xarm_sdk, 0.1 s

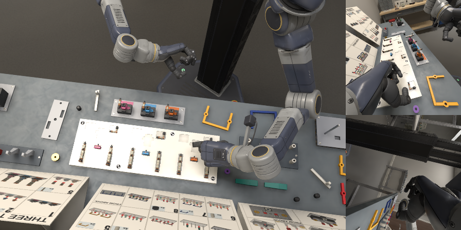R 247 37 93, 1 88 -47, -100 3 4, 19, tips 16 23 107, 17 71 108, 6 44 74, -10 40 66, -21 39 60. L 411 233 70, -36 -22 -91, -60 80 4, 18, tips 17 -24 106, 17 -70 107, 6 -44 74, -10 -40 66, -21 -39 60. Base. Camera 705 274 1006, -30 -19 -93, -60 80 2
right.set_servo_cartesian([246.7, 36.6, 93.1, 174.9, 61.6, -96.3])
right.set_gripper_position(168)
right.move_thumb(16.4, 23.2, 106.8)
right.move_index(16.8, 70.5, 107.7)
right.move_middle(6.3, 43.9, 73.9)
right.move_ring(-9.6, 40.1, 65.6)
right.move_little(-21.0, 38.7, 59.8)
left.set_servo_cartesian([411.3, 232.6, 69.5, 177.3, -24.5, -142.2])
left.set_gripper_position(162)
left.move_thumb(16.7, -23.6, 106.1)
left.move_index(16.9, -70.1, 107.3)
left.move_middle(6.0, -43.6, 74.3)
left.move_ring(-10.4, -40.3, 66.1)
left.move_little(-21.4, -39.4, 59.6)
base.move(0.0, 0.0, 0.0)

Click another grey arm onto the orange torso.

right.set_servo_cartesian([246.6, 36.8, 93.2, 174.9, 61.5, -96.3])
right.set_gripper_position(172)
right.move_thumb(16.0, 23.6, 107.1)
right.move_index(16.6, 70.6, 107.6)
right.move_middle(6.3, 43.9, 73.2)
right.move_ring(-9.7, 40.8, 64.8)
right.move_little(-20.7, 38.8, 59.9)
left.set_servo_cartesian([403.5, 223.8, 55.3, 179.0, -27.7, -147.4])
left.set_gripper_position(167)
left.move_thumb(16.7, -23.5, 106.2)
left.move_index(16.5, -70.2, 107.3)
left.move_middle(6.0, -43.7, 74.8)
left.move_ring(-10.5, -40.4, 66.2)
left.move_little(-21.7, -39.3, 59.7)
